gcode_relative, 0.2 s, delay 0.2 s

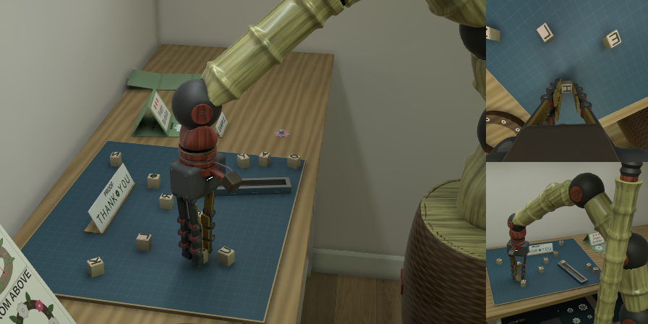R 586 259 43, 0 0 -100, -52 -86 0, 23. Base. Camera 331 1352 811, 14 -87 -47, -99 -16 1

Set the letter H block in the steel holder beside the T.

G91 G1 X0.4 Y-8.3 Z14.1 A0.0 B-0.1 C1.4 S17.8
